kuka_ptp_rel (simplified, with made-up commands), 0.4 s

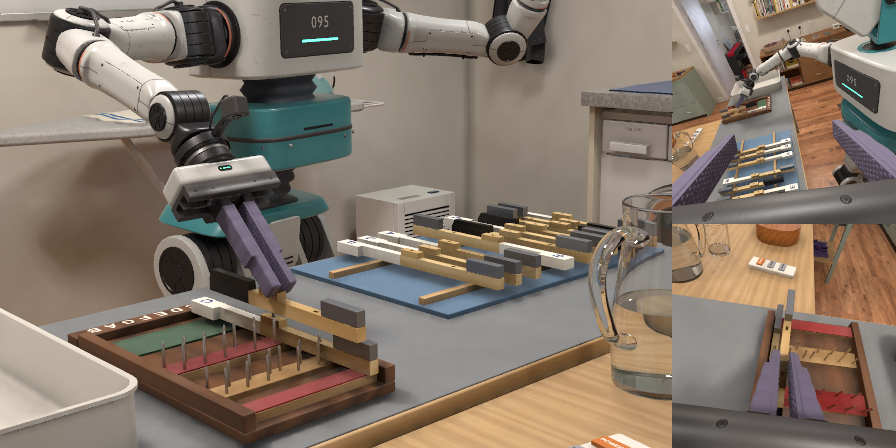R joints 99 75 -118 68 -83 26 4, 618 -628 104, 72 -13 -68, -17 -98 0, 11. L joints 73 51 -15 87 -44 106 -42, 383 221 466, -12 -92 -38, -97 18 -13, 128. Torso joints 313. Base. Camera 1412 -1457 423, -63 74 -22, 77 64 -3

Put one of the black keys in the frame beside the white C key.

R: PTP_REL {A1 -3.45, A2 -1.12, A3 0.08, A4 -1.47, A5 2.03, A6 -3.27, A7 -1.83}
R: GRIP(0.0)
